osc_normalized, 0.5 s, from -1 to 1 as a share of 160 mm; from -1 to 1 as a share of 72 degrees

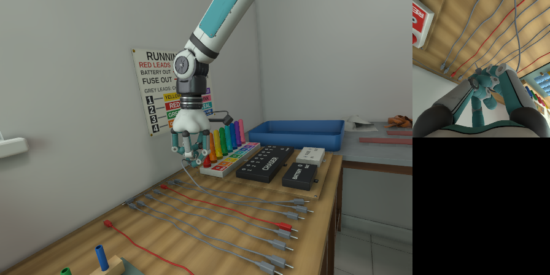R 661 113 126, 11 10 -99, 23 97 12, 18, tips 0 29 99, 11 0 142, 6 -9 116, -5 -10 116, -12 -2 143. Base. Camera 308 489 319, 59 -77 -24, -80 -58 -13

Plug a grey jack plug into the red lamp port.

[0.011, -0.469, -0.076, 0.246, -0.102, -0.459, 0.76, 0.000, 0.000, 0.000, 0.000, 0.000, 0.000, 0.000, 0.000, 0.000, 0.000, 0.000, 0.000, 0.000, 0.000, 0.000, 0.000, 0.000, 0.000]
